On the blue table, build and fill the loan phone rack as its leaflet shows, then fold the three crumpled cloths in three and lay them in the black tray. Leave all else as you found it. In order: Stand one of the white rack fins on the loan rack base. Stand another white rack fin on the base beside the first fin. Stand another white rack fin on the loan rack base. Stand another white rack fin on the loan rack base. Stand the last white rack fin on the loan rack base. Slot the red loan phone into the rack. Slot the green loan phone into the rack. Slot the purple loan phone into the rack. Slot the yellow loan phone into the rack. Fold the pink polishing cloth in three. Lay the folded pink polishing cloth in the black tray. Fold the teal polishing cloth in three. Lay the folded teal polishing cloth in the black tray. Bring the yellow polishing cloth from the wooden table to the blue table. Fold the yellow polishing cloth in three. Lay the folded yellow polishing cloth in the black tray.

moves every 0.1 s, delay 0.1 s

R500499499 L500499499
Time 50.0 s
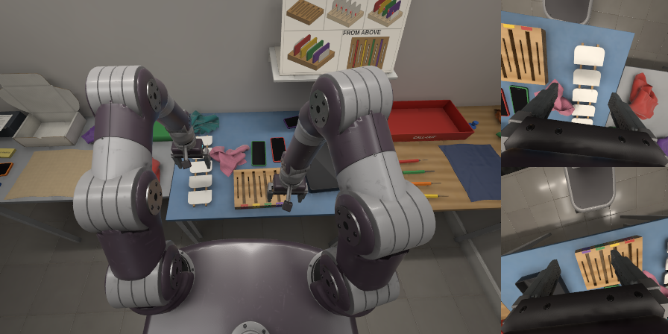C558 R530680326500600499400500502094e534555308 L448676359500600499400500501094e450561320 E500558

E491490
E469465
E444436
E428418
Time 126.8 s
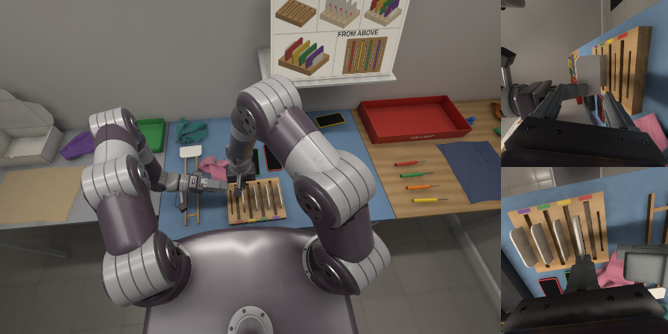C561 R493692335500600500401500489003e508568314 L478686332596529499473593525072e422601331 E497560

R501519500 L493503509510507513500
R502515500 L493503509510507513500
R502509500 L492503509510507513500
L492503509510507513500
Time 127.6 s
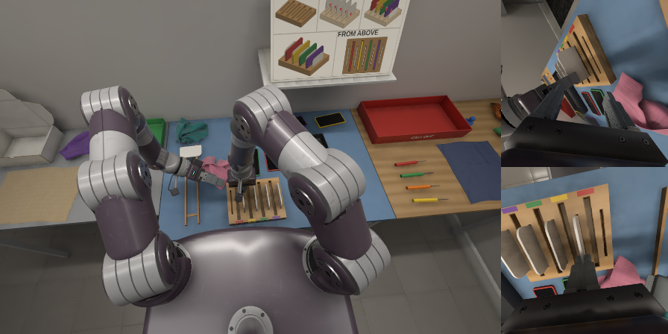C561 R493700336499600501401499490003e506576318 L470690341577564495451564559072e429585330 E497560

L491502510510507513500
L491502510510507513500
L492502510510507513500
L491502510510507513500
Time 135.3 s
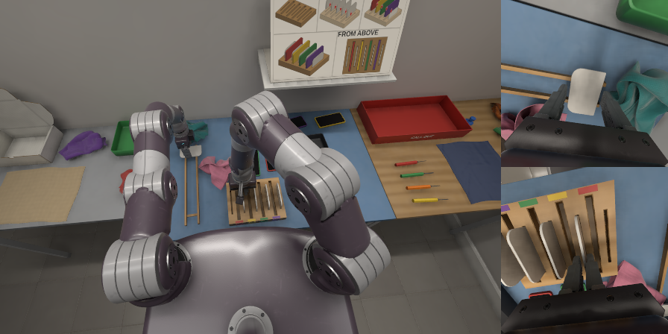C561 R493706335500600500401500489012e504581319 L430713390500600500486500599064e439610338 E497560

L501503499
L501504499
L501504499
L501504499
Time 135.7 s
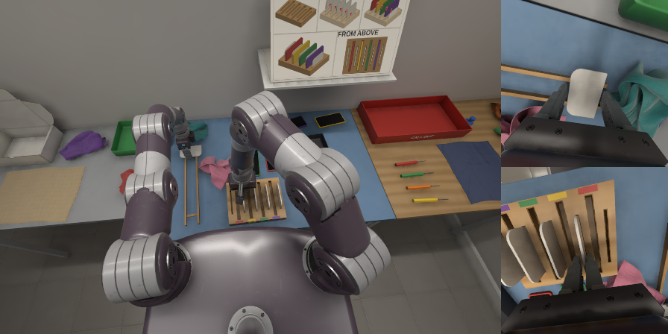C561 R493706335500600500401500489012e504581319 L430715390500600500486500599064e439612338 E497560

L500503499
L500503499
L501503499
hold
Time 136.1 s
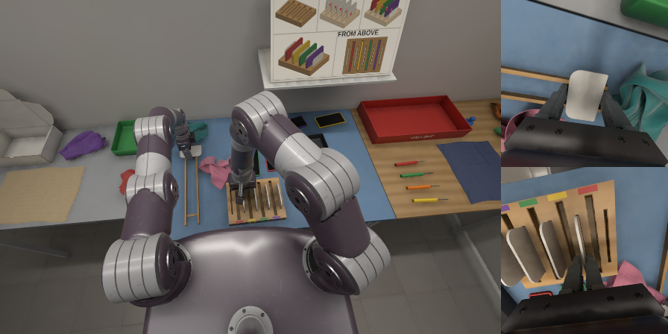C561 R493706335500600500401500489012e504581319 L430717390500600500486500599064e439615337 E497560

L501500499
hold
hold
hold
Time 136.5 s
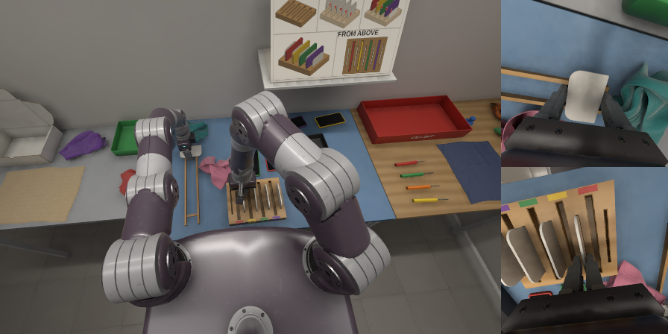C561 R493706335500600500401500489012e504581319 L430718390500600500486500599064e439616337 E497560

hold
hold
L501498498
hold
hold
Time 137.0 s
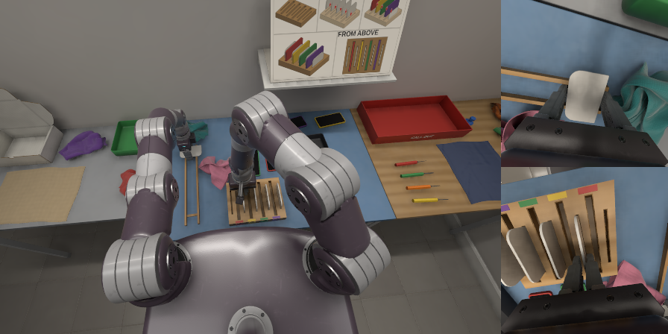C561 R493706335500600500401500489012e504581319 L430718390500600500486500599064e439615337 E497560

hold
L501499498500500500484
hold
hold
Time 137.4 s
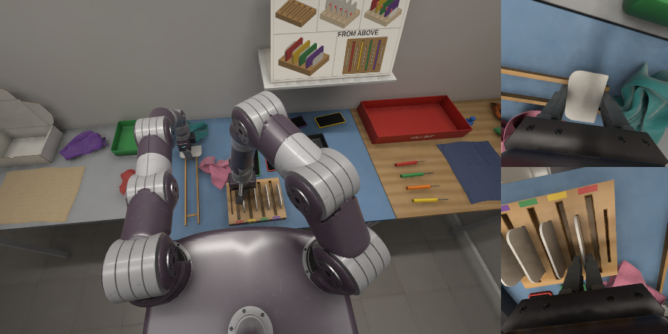C561 R493706335500600500401500489012e504581319 L430718390500600500486500599059e439615337 E497560

hold
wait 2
R500496499 L501493499
R500491499 L501487499
R501485499 L501480499
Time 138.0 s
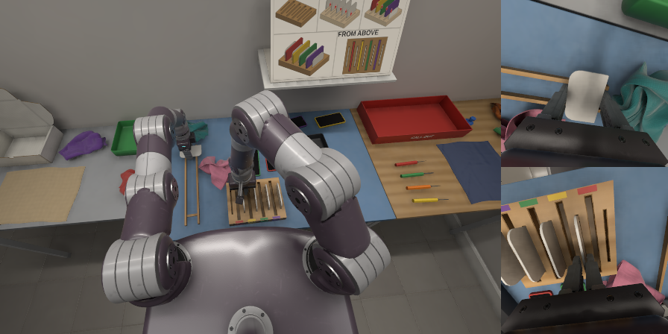C561 R493705335500600500401500489012e505581319 L430716390500600500486500599059e439614337 E497560

R501481499 L502475497
R499478499 L505474492503500500500
R497477498500500500503 L509477486508500501500
R494476498 L514481477512500501500
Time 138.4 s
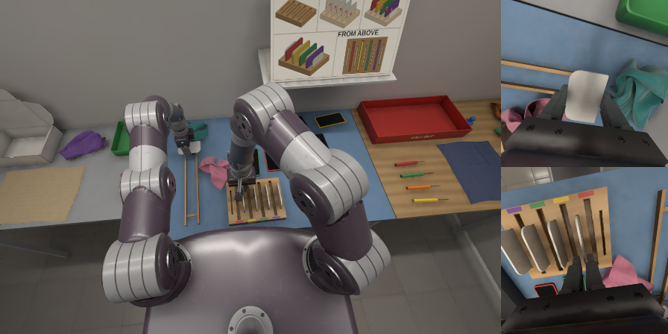C561 R493696335500600500401500489012e506574316 L431707388499600504486496599059e439602337 E497560

R491477497 L518486471515500500500
R493483497 L515491475512500500500
R495489499 L509494484507501500500
R497493500 L507496490504501500500
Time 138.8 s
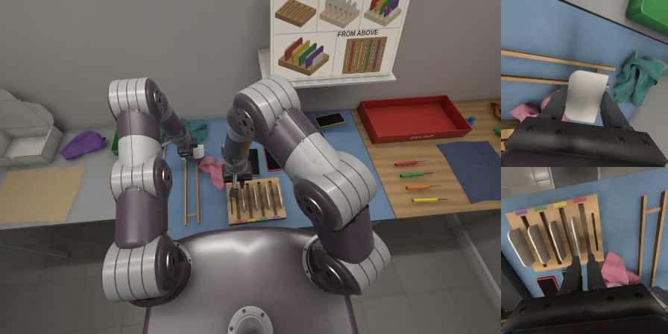C561 R489688335500600500401500489015e506567313 L437701379499597523486477596059e442583334 E497560

R497493500 L506496492504500500500e504492498
R497493498 L506496490505500500500
R497493497 L505494487506500501500
R498492498e502498495 L505495485507500500500e508492498
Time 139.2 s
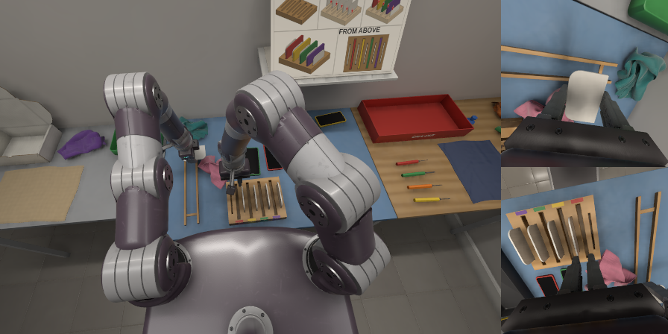C561 R488682334500600500401500489015e507562310 L440697375498596528486472595059e444577331 E497560

R499494499e494492506 L504498489e503512462
Re494495507 Le503515463
Le503519460
Le504520457
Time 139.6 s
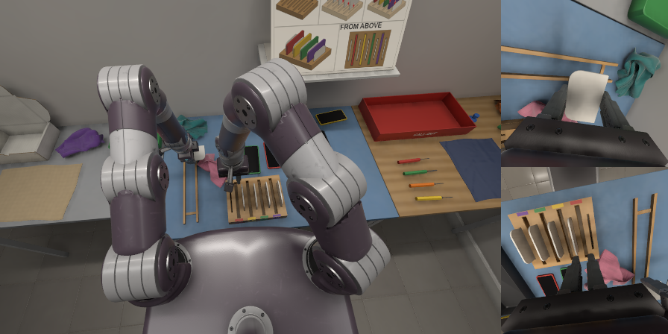C561 R487679334500600500401500489015e507559310 L440694373498594533486467593059e444573330 E497560

Le504522454
L501499498e505526449
Le506528445
Le505525450
R500497499500500500503 L502498496502500500500e500499500
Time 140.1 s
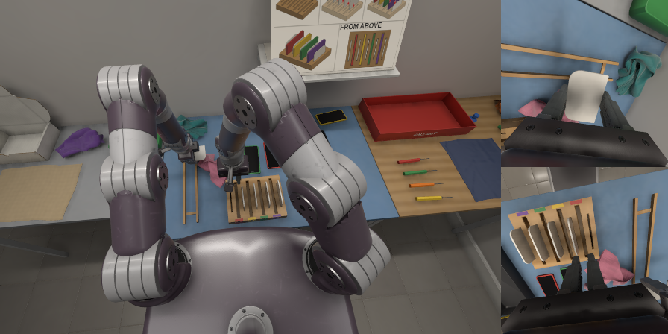C561 R487679335500600500401500489015e506559310 L440694373498594533486467593059e444573330 E497560

R496489499 L510493484508500500500
R491480498 L515489473513500501500
R489476496 L516489471512499499500
R490477497 L515492475507498496500
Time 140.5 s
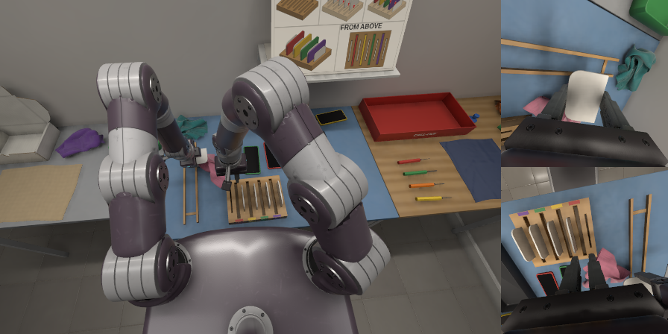C561 R485675334500600500401500489018e507556307 L444692366498590543486457589059e446571329 E497560

R492483498 L512495482500496492500
R494488499500500500503 L509498487494495489500
R497493499 L507499488491494487500
R499497499 L507499488489494487500
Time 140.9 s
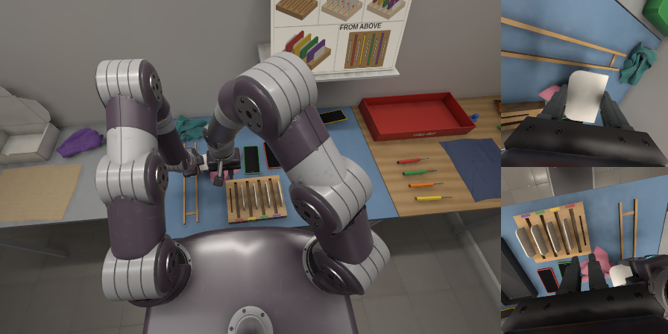C561 R481667334500600500401500489019e507552304 L449689358504589545476457587059e447568328 E497560

L507498488489494487500
L507498488489494486500
L507498488489494486500e486499498
L507498489489494487500e487500499
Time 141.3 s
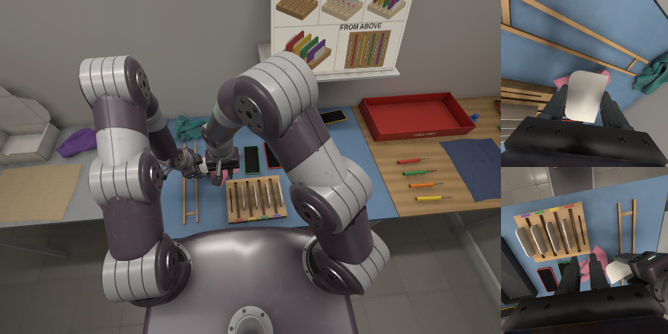C561 R480666334500600500401500489021e508552303 L452689353520593531461478589059e442566326 E497560

L507498488489494487500e487502500
L507498488490493487500e486504501
L508498488490493486500e486505502
L508497488489494486500e486506503
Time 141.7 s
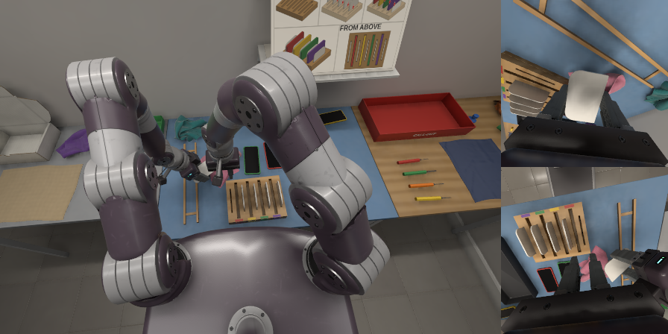C561 R480667334500600500401500489021e507552304 L455689349536591519450501587059e437567326 E497560

L508497488489494487500e486507503
L508497489490494487500e487508503
L508497489490494486500e486510503
L508496489489493486500e486511503
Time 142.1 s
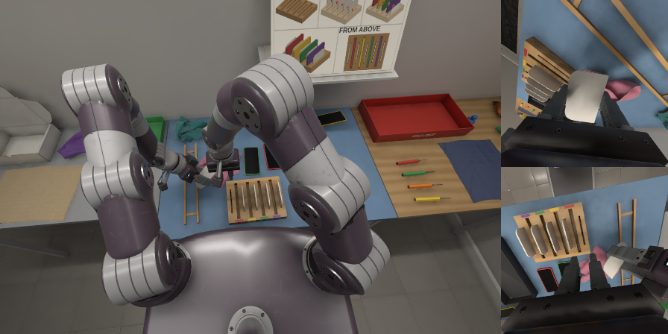C561 R480669334500600500401500489021e507553304 L458690344552585509445526579059e431572327 E497560

L508496489489494487500
L508496489490494487500
L508495489490494487500
L508495490490493486500
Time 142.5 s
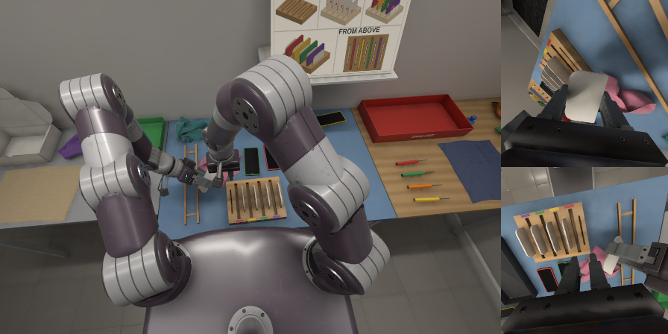C561 R480669334500600500401500489021e507554305 L461689339568573502445549568059e425577328 E497560

L508496490490493486500
L507496490490494487500
L507495490490494487500
L508495491490494486500
